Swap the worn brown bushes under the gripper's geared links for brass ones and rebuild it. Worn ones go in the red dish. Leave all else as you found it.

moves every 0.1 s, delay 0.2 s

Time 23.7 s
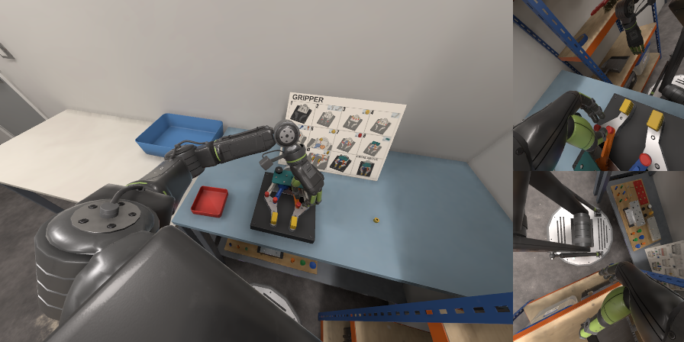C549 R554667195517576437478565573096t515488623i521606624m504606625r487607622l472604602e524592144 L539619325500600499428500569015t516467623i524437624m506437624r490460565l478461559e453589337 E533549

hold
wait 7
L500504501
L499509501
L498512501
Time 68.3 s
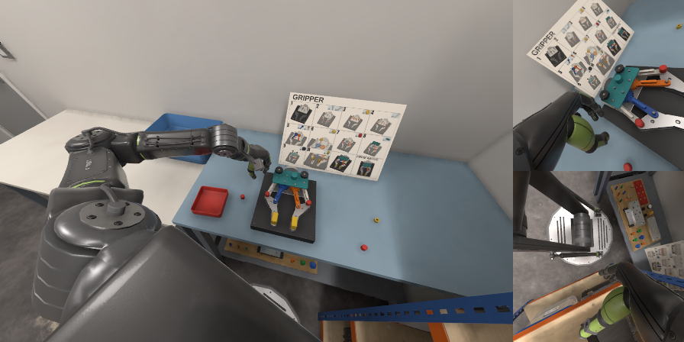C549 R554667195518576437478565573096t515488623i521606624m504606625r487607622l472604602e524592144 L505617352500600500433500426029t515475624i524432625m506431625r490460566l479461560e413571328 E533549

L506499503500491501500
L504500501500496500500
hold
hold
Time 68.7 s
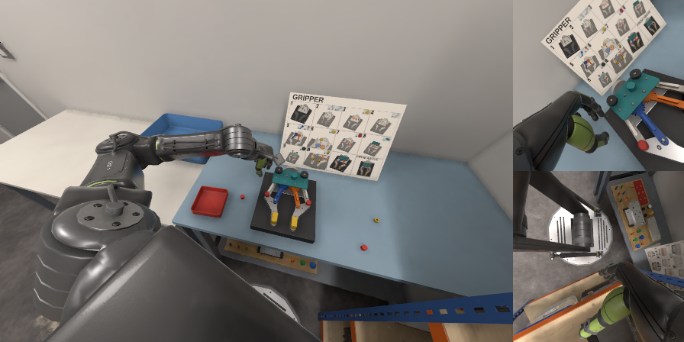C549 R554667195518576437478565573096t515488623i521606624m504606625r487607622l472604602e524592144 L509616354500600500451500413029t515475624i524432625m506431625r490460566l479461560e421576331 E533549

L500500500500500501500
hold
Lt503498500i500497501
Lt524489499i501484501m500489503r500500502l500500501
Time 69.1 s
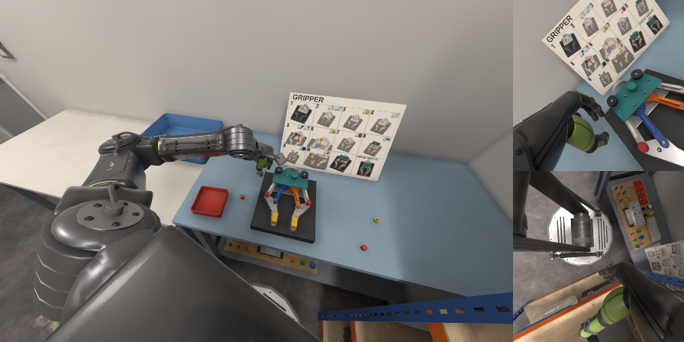C549 R554667195518576437478565573096t515488623i521606624m504606625r487607622l472604602e524592144 L509616354500600500452500412029t515475624i524432625m506431625r490460566l479461560e421576332 E533549

Lt545469487i503454493m500464504r498493531l500501513
Lt546451471i503439479m499435491r494454554l494482538
Lt523442458i501447471m498439481r490410535l482440538
Lt494451462i500475481m498462479r494408497l478421509
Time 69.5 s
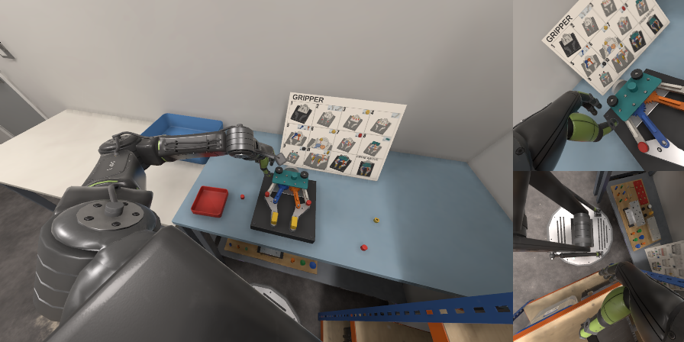C549 R554667195518576437478565573096t515488623i521606624m504606625r487607622l472604602e524592144 L509616354500600500452500412043t562446612i527385619m506391629r487450603l479460579e421576332 E533549

Lt487472478i500490490m499484487r500445477l487440486
Lt495491492i500498499m500492492r502488492l498481490
Lt496501504i501504505m500516511r502507506l501497498
Lt493510512i502519516m500573517r503545520l503520512
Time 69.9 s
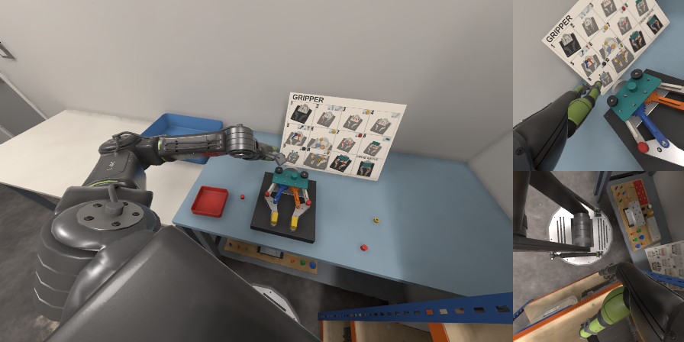C549 R554667195518576437478565573096t515488623i521606624m504606625r487607622l472604602e524592144 L509616354500600500452500412029t560399575i527358598m504352608r482360602l458382590e421576332 E533549

Lt484516517i502523517m501604481r506589497l512560508
Lt477519513i501523514m501579444r506587451l518577476
Lm501532448r503548439l512552453
Lt491504500i500507504l508516459
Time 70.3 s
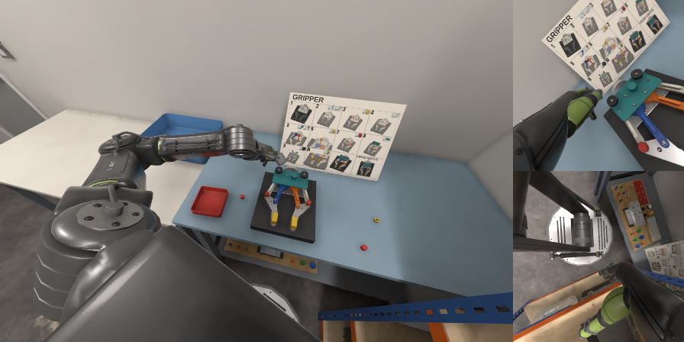C549 R554667195518576437478565573096t515488623i521606624m504606625r487607622l472604602e524592144 L509616354500600500452500412000t547411591i529379615m505448606r488437613l468429604e421576332 E533549

Lt497503501i500503502m500500493
Lt499503501i500502501m500499495r500499497l501499495
L501502500
L501506499
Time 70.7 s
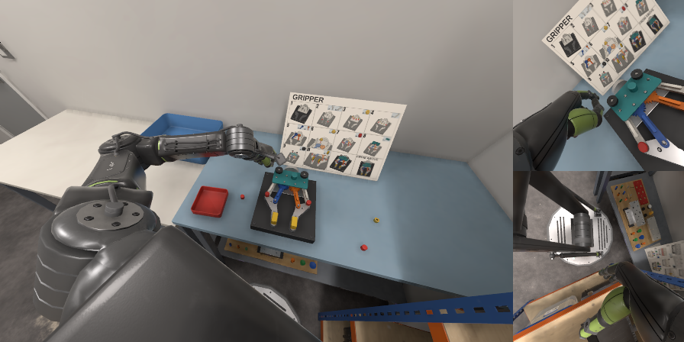C549 R554667195518576437478565573096t515488623i521606624m504606625r487607622l472604602e524592144 L509616354500600500452500412000t533420594i529389621m505461567r490463560l478463556e421576332 E533549

L501511499
L501515499
L501514499
L501510500
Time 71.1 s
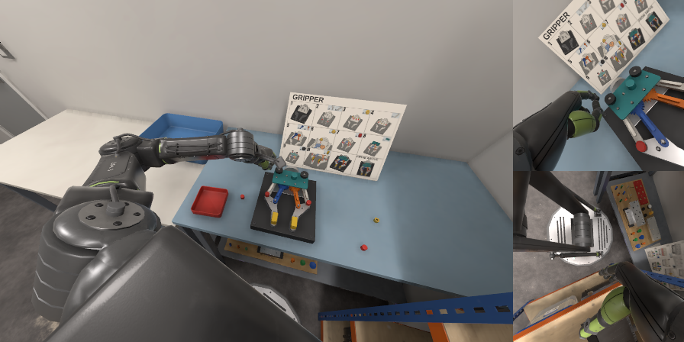C549 R554667195518576437478565573096t515488623i521606624m504606625r487607622l472604602e524592144 L509620354500600500452500412000t533422595i529390621m505460564r490462559l478462555e421577331 E533549

L509505503
L526502507
L534499500
L526499478
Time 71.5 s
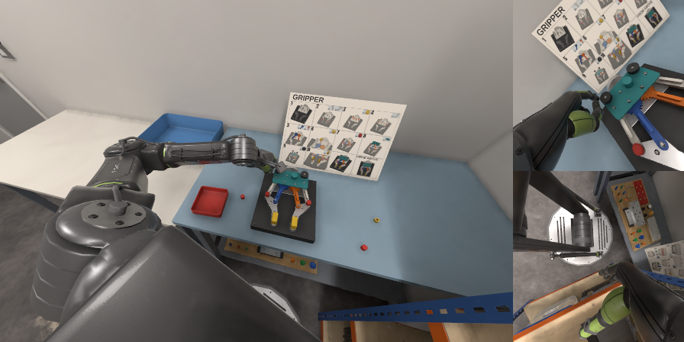C549 R554667195518576437478565573096t515488623i521606624m504606625r487607622l472604602e524592144 L512623355500600500452500412000t533422595i529390621m505460564r490462559l478462555e423580331 E533549

L507499472e507505501
L488499489e487494497
L476499507e474486494
L472500515
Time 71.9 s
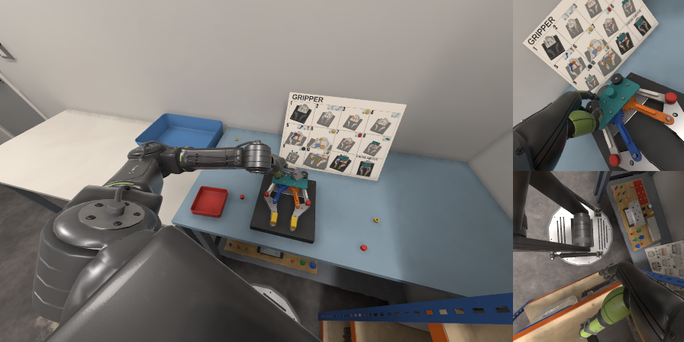C549 R554667195517576437478565573096t515488623i521606624m504606625r487607622l472604602e523592144 L517623348500600500452500413000t533422595i530389621m505460564r490462559l478462555e430584333 E533549

L482500520
L507501520i489504503
L527501505i494506503
L525499480i499503501
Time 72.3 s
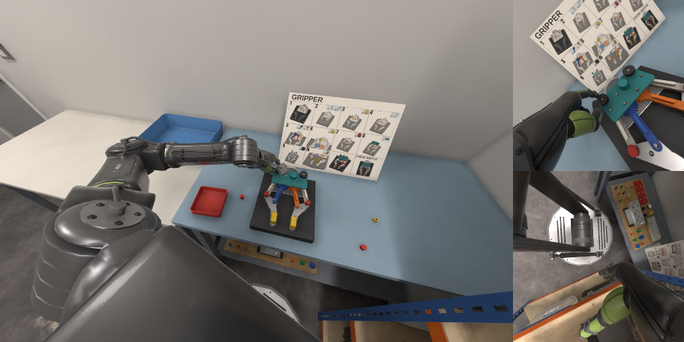C549 R554667195517576437478565573096t515488623i521606624m504606625r487607622l472604602e524592144 L512623354500600500451500413000t533422595i530387620m505460564r490462559l478462555e423580331 E533549

L509498472
L489499488
L476500507i501500500
L471500516
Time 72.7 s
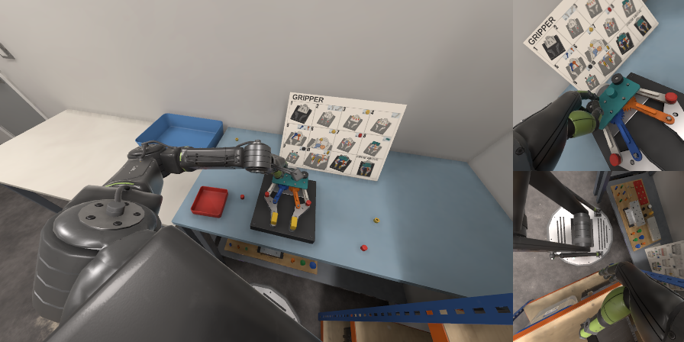C549 R554667195517576437478565573096t515488623i521606624m504606625r487607622l472604602e523592144 L519623348500600500451500413000t533422595i528390621m505460564r490462559l478462555e432585333 E533549

L482500521
L507500521i488504503
L526500505i492508504
L524499480i498503502e525511507
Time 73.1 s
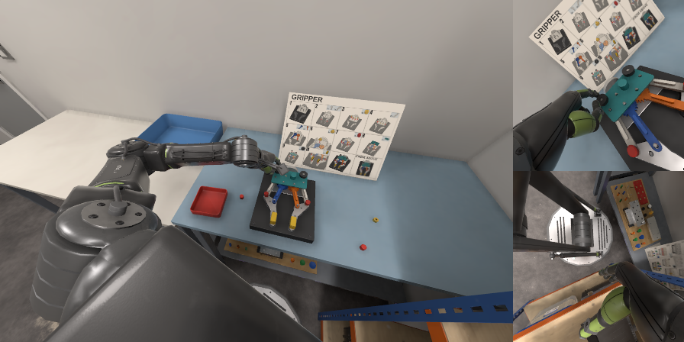C549 R554667195517576437478565573096t515488623i521606624m504606625r487607622l472604602e523592144 L512624354499600500451500413000t533422595i531386620m505460564r490462559l478462555e423580331 E533549

L509498472i500502501
L490498489i502500500
L477500508
L472500517
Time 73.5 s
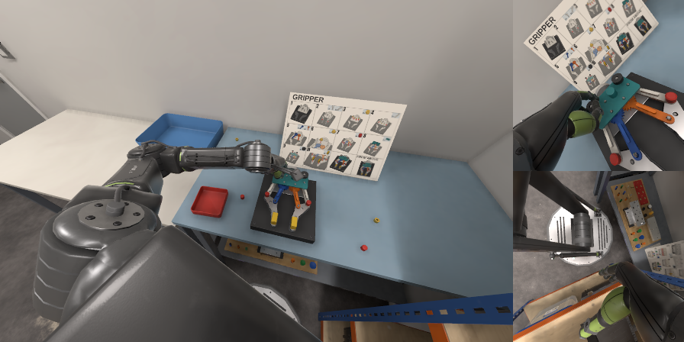C549 R554667195517576437478565573096t515488623i521606624m504606625r487607622l472604602e523592144 L519623348500600500451500413000t533422595i528390622m505460564r490462559l478462555e432585334 E533549

L482500520i494502501
L507500520i490506504
L526500505i494506503
L524499480i497503501
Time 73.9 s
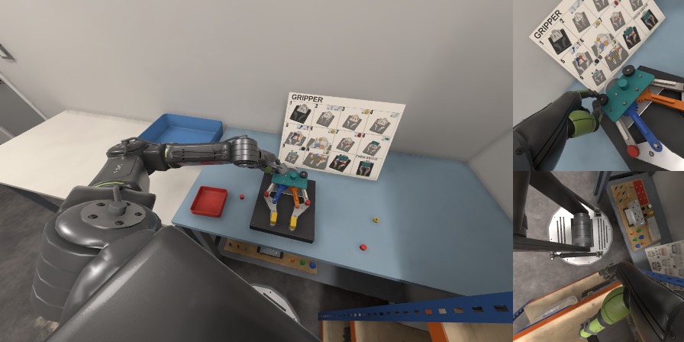C549 R554667195517576437478565573096t515488623i521606624m504606625r487607622l472604602e524592144 L512623354500600500451500413000t533422595i532386620m505460564r490462559l478462555e423580331 E533549

L508498472i499502500
L490499489
L477500508e475485495
L472500516
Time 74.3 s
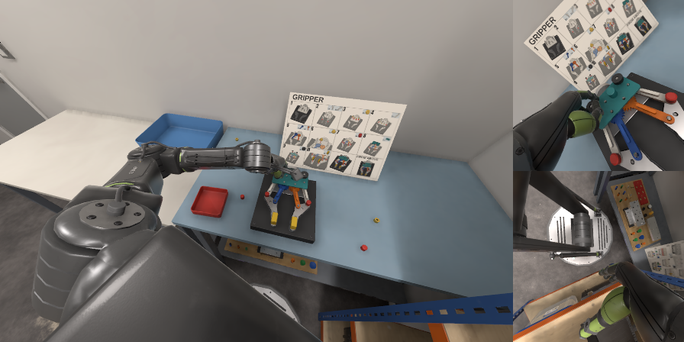C549 R554667195517576437478565573096t515488623i521606624m504606625r487607622l472604602e523592144 L518623348500600500451500413000t533422595i528391621m505460564r490462559l478462555e431585333 E533549

L482500520i493501501
L507499520i489504503
L526499505i494508504
L524499480i499504502
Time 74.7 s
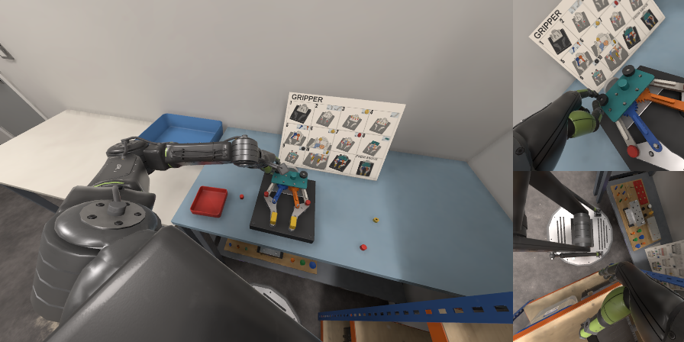C549 R554667195517576437478565573096t515488623i521606624m504606625r487607622l472604602e524592144 L512623354499600500451500413000t533422595i530386619m505460564r490462559l478462555e423580331 E533549

L509499472
L490499488i501500500
L477499508
L471500516i499500500
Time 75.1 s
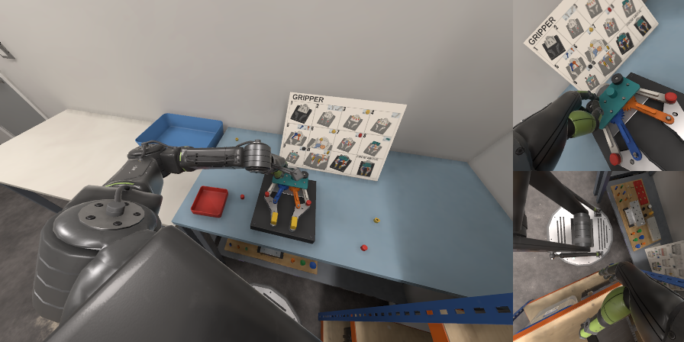C549 R554667195517576437478565573096t515488623i521606624m504606625r487607622l472604602e523592144 L519623348500600500451500413000t533422595i528391622m505460564r490462559l478462555e432585333 E533549

L482500520
L507499521i488505503
L526500505i494509504
L524499480i499503501e525511507
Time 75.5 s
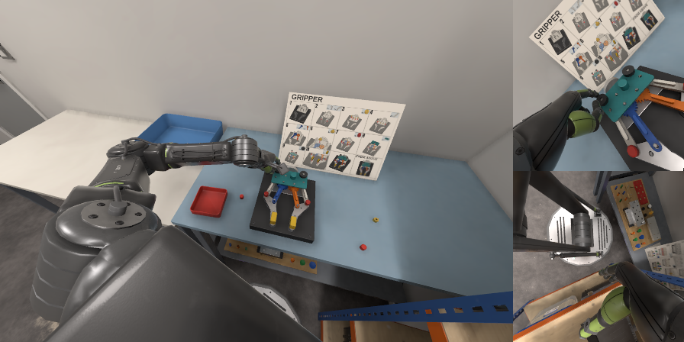C549 R554667195517576437478565573096t515488623i521606624m504606625r487607622l472604602e523592144 L512623354499600500451500413000t533422595i531387620m505460564r490462559l478462555e423580331 E533549

L509499472e508504502
L490498489i501499500
L477499508
L472500516
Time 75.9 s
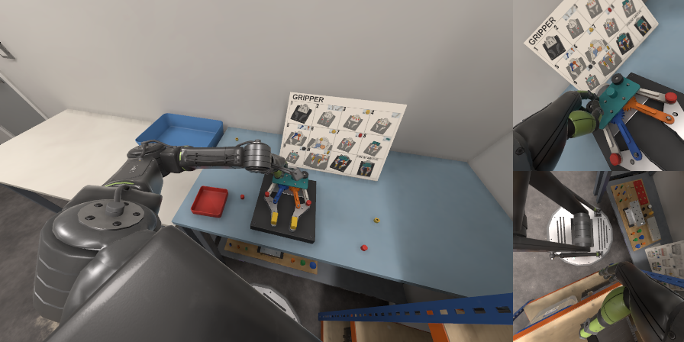C549 R554667195517576437478565573096t515488623i521606624m504606625r487607622l472604602e523592144 L519623348500600500451500413000t533422595i528391621m505460564r490462559l478462555e432584334 E533549

L482500520i494503501
L507500521i490507504
L526500505i494509504
L525499480i497503501
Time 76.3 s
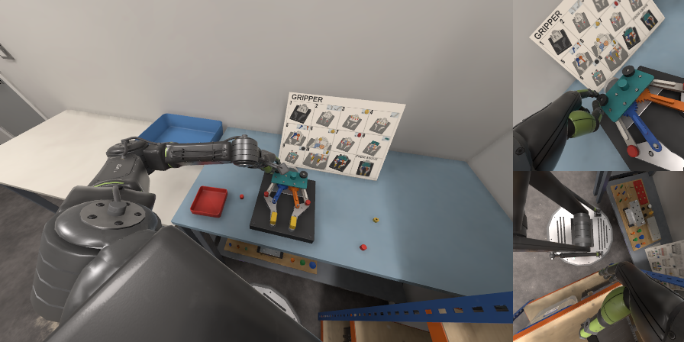C549 R554667195517576437478565573096t515488623i521606624m504606625r487607622l472604602e523592144 L512623354500600500451500413000t533422595i531387620m505460564r490462559l478462555e423580331 E533549

L508498472i499500500
L489499489i501499500
L477499508
L472500516
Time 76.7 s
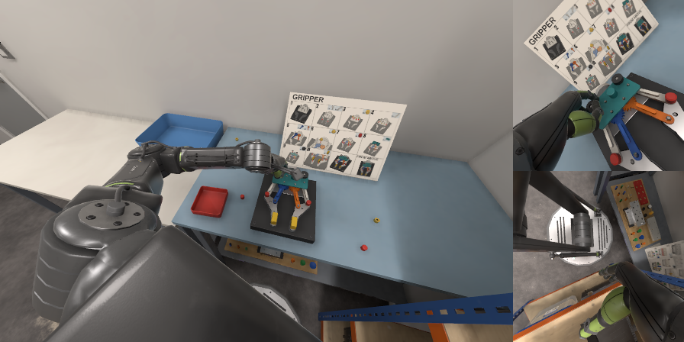C549 R554667195517576437478565573096t515488623i521606624m504606625r487607622l472604602e523592144 L518623348500600500451500413000t533422595i528391621m505460564r490462559l478462555e432585333 E533549

L482500520i494502501
L507500522i489505503e511500506
L525500505i493508504
L524498480
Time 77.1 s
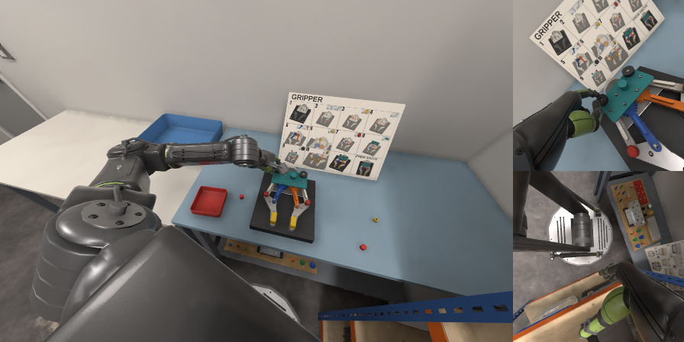C549 R554667195517576437478565573096t515488623i521606624m504606625r487607622l472604602e523592144 L512623354500600500451500413000t533422595i532386619m505460564r490462559l478462555e423581331 E533549

L509499472i499502501
L490499489i501500500
L477499508
L471500517
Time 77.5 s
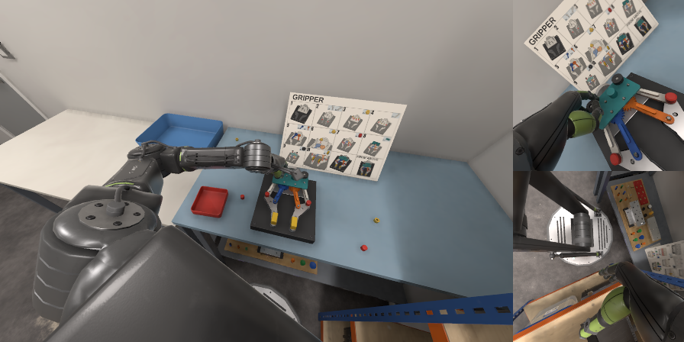C549 R554668195517576437478565573096t515488623i521606624m504606625r487607622l472604602e523592144 L519623348500600500451500413000t533422595i528391622m505460564r490462559l478462555e432585333 E533549

L473500518i494501501
L481499512i488504503
Li493508504
L499499500i497504502
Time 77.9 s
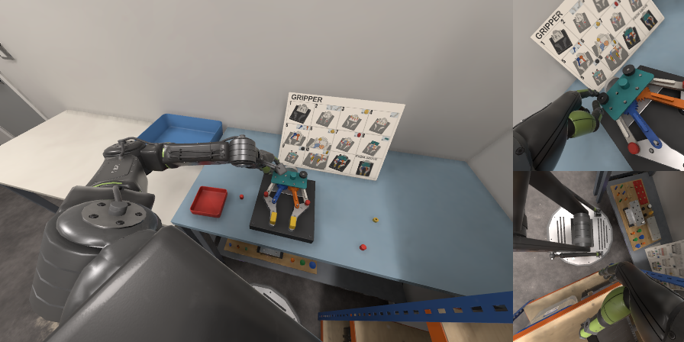C549 R554668195517576437478565573096t515488623i521606624m504606625r487607622l472604602e523592144 L509623353499600500451500413000t533422595i532385619m505460564r490462559l478462555e421580331 E533549

L502499500500499500500i499502501
L511499504i500501500
L527499510
L534500503
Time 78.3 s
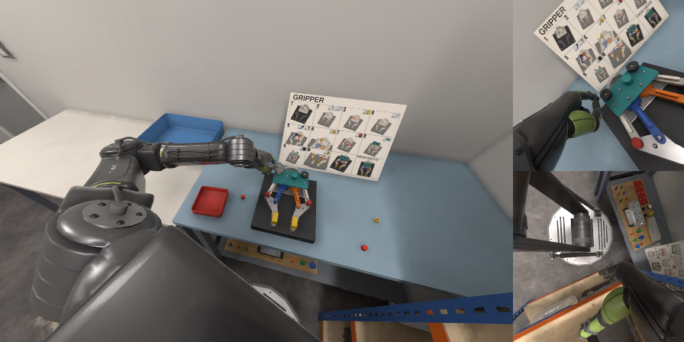C549 R554667195518576437478565573096t515488623i521606624m504606625r487607622l472604602e524592144 L509623353500600500452500412000t533422595i528390622m505460564r490462559l478462555e421579330 E533549

L526499480e526511508
L507499472
L488498489
L476499507
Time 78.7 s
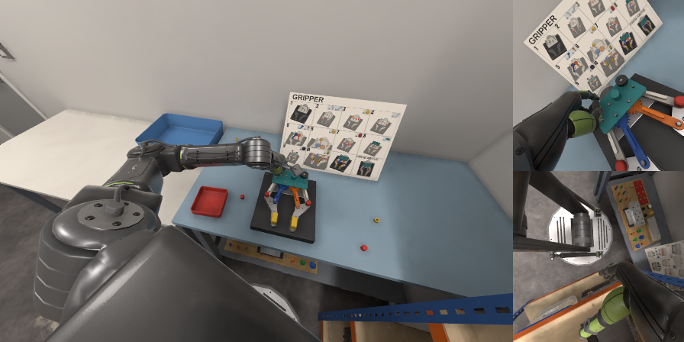C549 R554667195517576437478565573096t515488623i521606624m504606625r487607622l472604602e523592144 L519623348500600500452500412000t533422595i528390621m505460564r490462559l478462555e432584333 E533549

L472500516
L482500520
L507499521i488504503
L526499505i494508504
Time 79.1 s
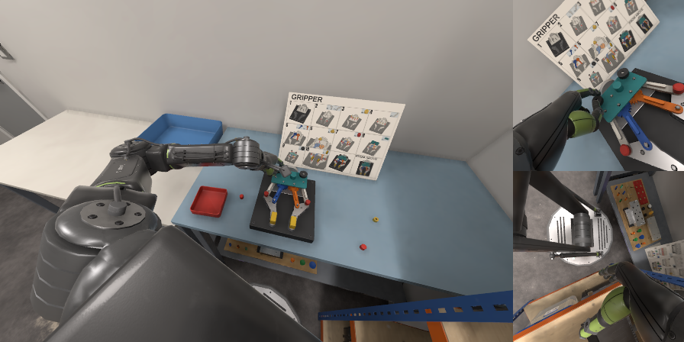C549 R554667195517576437478565573096t515488623i521606624m504606625r487607622l472604602e523592145 L512623352500600500450500413000t533422595i537381617m505460564r490462559l478462555e424581332 E533549

L525499480i499503501
L509499472i501502501
L489499489
L476500508
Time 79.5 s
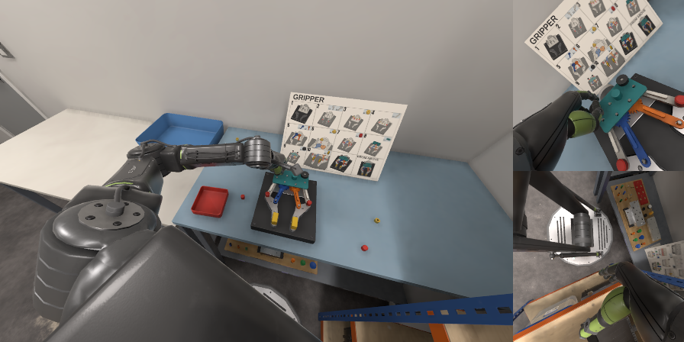C549 R554667195517576437478565573096t515488623i521606624m504606625r487607622l472604602e524592144 L519623348500600500452500412000t533422595i528391622m505460564r490462559l478462555e432585333 E533549

L472500516e470481493
L482500520i494502501
L507499520i491507504
L527500505i494506503
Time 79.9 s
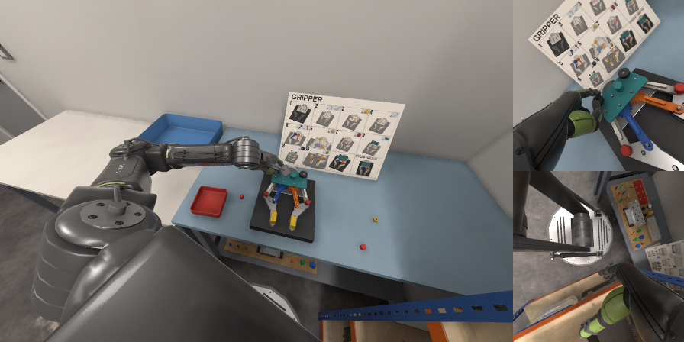C549 R554667195517576437478565573096t515488623i521606624m504606625r487607622l472604602e523592144 L511623353500600500451500413000t533422595i533384619m505460564r490462559l478462555e423580331 E533549

L525499480i497503501
L509499472i499501500
L489499489i501500500
L476499507
